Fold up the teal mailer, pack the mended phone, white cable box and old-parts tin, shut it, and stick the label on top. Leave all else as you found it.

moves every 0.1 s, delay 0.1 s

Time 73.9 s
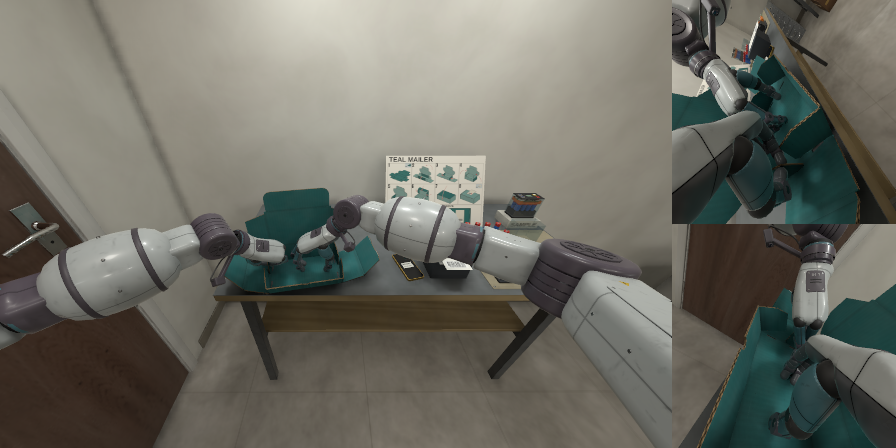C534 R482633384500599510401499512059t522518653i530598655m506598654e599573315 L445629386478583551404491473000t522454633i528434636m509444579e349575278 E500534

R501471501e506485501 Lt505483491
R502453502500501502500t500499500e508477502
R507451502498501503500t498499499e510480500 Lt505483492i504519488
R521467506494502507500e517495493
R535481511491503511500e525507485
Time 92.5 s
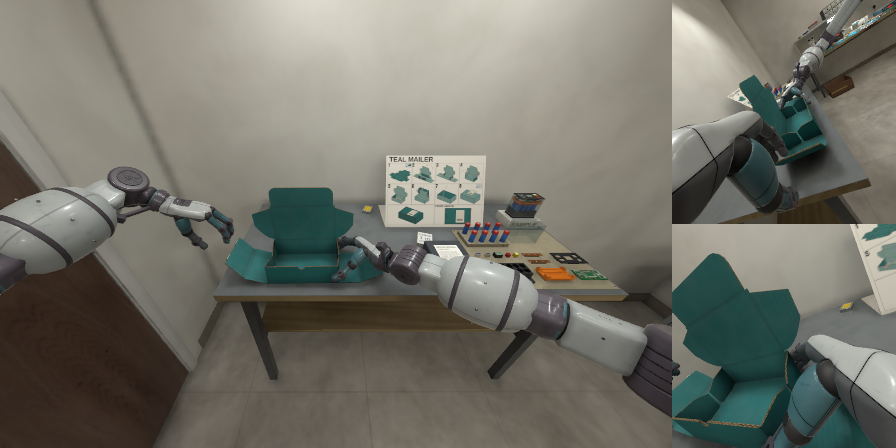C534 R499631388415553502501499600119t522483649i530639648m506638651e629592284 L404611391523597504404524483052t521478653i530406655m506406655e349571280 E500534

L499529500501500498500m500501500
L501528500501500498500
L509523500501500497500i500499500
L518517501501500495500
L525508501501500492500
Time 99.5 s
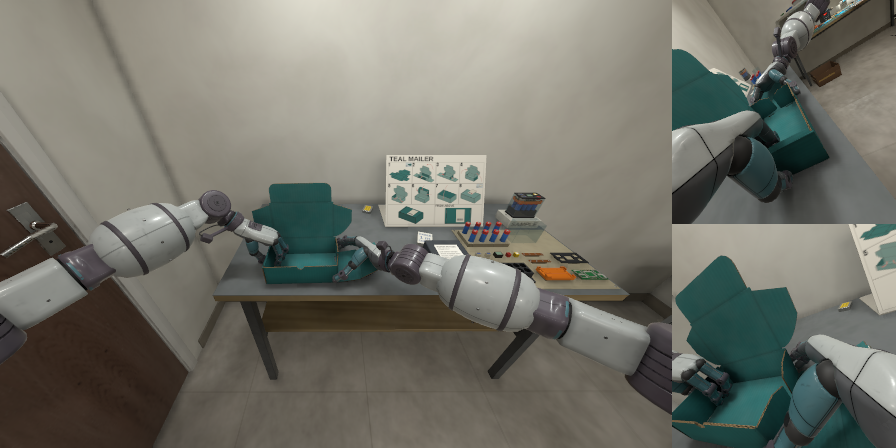C534 R500631388415553502502500600119t522481647i529642646m506640649e630591284 L445633390509600501401509489009t522453651i530426654m506422653e362577292 E500534

hold
Rt501501501
hold
Rt501496499i501502498m500505497
Rt503490496i501506494m500508494
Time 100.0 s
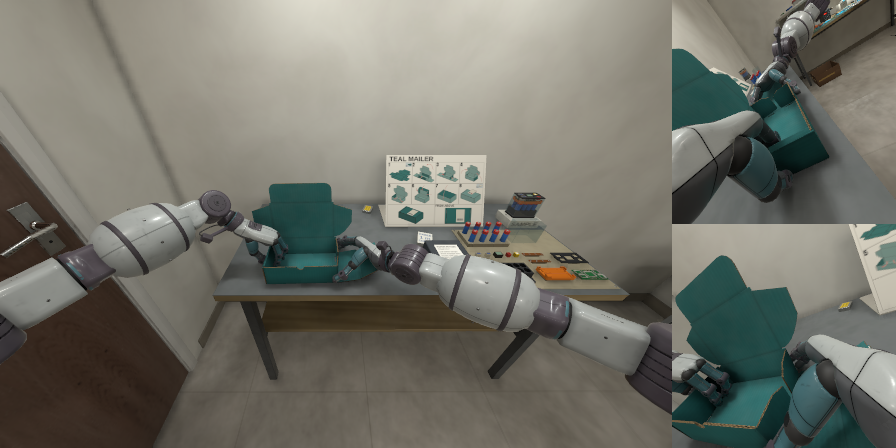C534 R500631388415553502502500600119t522480647i529642646m506640649e630591284 L445633390509600501401509488007t523452651i531427654m506423653e362577292 E500534

Rt506489495i501507494
Rt500492495i500504497m500503497
Rt496497497i500500501
hold
R510492501500499500500t498500500
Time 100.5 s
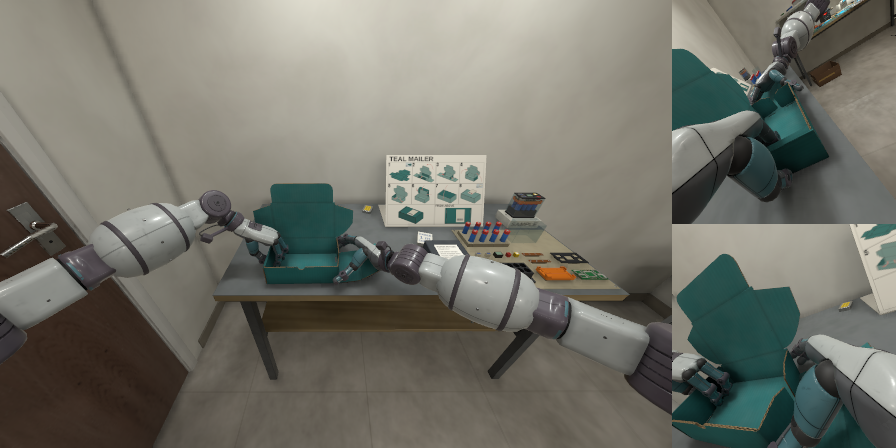C534 R499631388415553501502500600119t524469642i530648641m506647644e630591284 L445633390509600501401509488005t523451650i531427654m506423653e362577293 E500534

R528479503500497500500
R540467503500497500500 Lt501478491i498521491m501509497
R541462497500497500500e529444493
R531461483e528455485
R518461469
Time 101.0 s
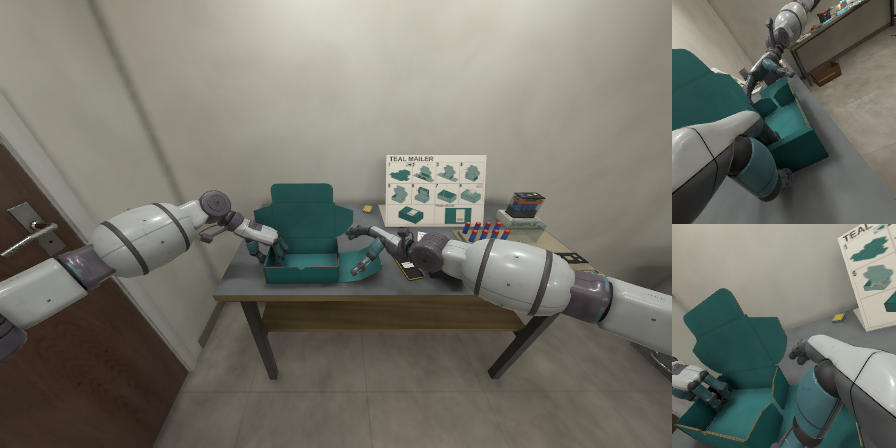C534 R513620387415553498498500600119t521469641i530647642m506647643e640573282 L445633390509600501401509489004t523450650i531428654m506424653e362577292 E500534

R507471468
R501486483
R499497496
L500501501
R499500500500499500500
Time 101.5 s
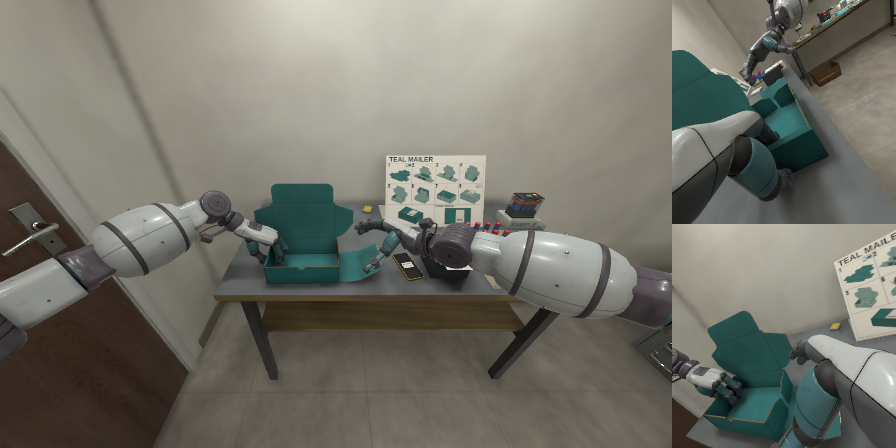C534 R518608377415553498498500600119t522469641i530647642m506647643e648567274 L445633391509600501401509489004t523450650i531428654m506424654e362577293 E500534

hold
hold
Ri500499501
Rt500504503i500496504m500497502
Rt502509507i500490508m500492506
